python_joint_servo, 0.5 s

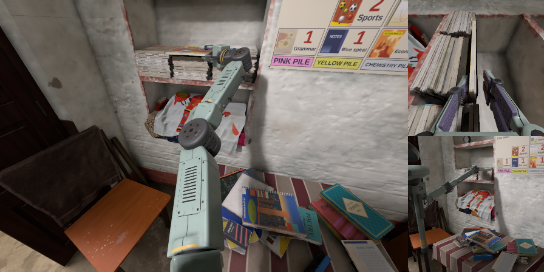R joints -7 98 59 42 8 -70 29, 1076 -7 710, 83 56 0, 0 0 100, 30. Torso joints 620. Base. Head 0 36. Camera 244 0 815, 81 0 -59, 0 -100 0
arm.servo_j([-0.115, 1.715, 1.032, 0.738, 0.138, -1.218, 0.498])
arm.gripper.move(0.030)
torso.move(0.620)
base.move(0.000, 0.000, 0.000)
head.move(-0.001, 0.627)

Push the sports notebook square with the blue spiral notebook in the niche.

arm.servo_j([-0.484, 1.584, 0.949, 1.267, -0.130, -1.126, 0.669])
